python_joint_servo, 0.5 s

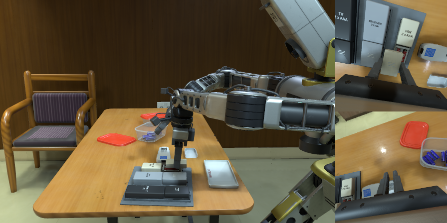R joints 95 69 -98 121 -128 70 71, 499 -300 93, 64 -11 -76, -18 -98 0, 12. L joints 96 0 -97 76 92 -82 66, 457 -75 55, 10 -1 -100, -17 -99 0, 45. Torso joints 228. Base. Camera 593 825 438, -11 -97 -23, -99 12 0
right.servo_j([1.666, 1.199, -1.711, 2.120, -2.226, 1.223, 1.235])
right.gripper.move(0.012)
left.servo_j([1.668, -0.007, -1.692, 1.322, 1.605, -1.439, 1.158])
left.gripper.move(0.045)
torso.move(0.228)
base.move(0.000, 0.000, 0.000)

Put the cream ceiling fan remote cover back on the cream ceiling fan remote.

right.servo_j([1.666, 1.199, -1.711, 2.120, -2.225, 1.222, 1.234])
left.servo_j([1.632, -0.106, -1.696, 1.179, 1.586, -1.427, 1.118])
left.gripper.move(0.035)
